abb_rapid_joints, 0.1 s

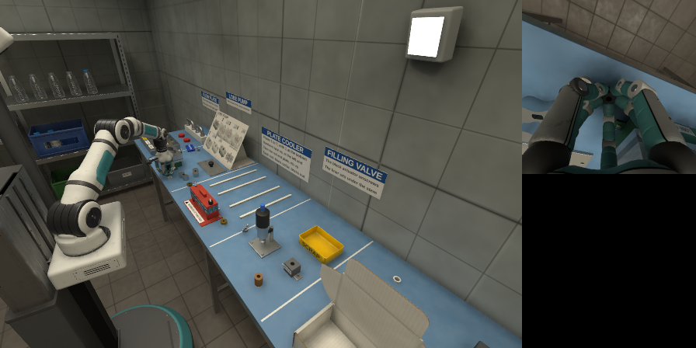R joints -61 54 64 0 62 -7, 394 603 19, 0 0 -100, 38 92 0, 15, tips 0 -15 146, 14 -4 146, 10 12 146, -9 12 146, -15 -6 146. Torso joints 644. Base. Camera 323 -829 786, 38 77 -51, 90 -44 0
MoveAbsJ [-61.0,54.1,63.7,0.1,61.8,-6.7], vmax, fine, tool0;
g_MoveTo 14.7;
Set_thumb [0.0,-15.3,145.8];
Set_index [14.4,-4.0,146.2];
Set_middle [9.6,12.0,146.1];
Set_ring [-9.2,12.3,146.2];
Set_little [-14.9,-5.8,145.6];
Set_torso [644.4];
Set_base [0.0,0.0,0.0];

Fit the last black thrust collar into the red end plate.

MoveAbsJ [-60.9,53.4,63.6,0.1,62.6,-6.7], vmax, fine, tool0;
g_MoveTo 0.0;
Set_thumb [0.0,-4.4,138.9];
Set_index [-2.1,0.0,135.2];
Set_middle [-1.8,-2.0,135.1];
Set_ring [1.8,-2.2,135.2];
Set_little [0.6,1.7,135.6];
Set_base [0.2,0.0,0.0];
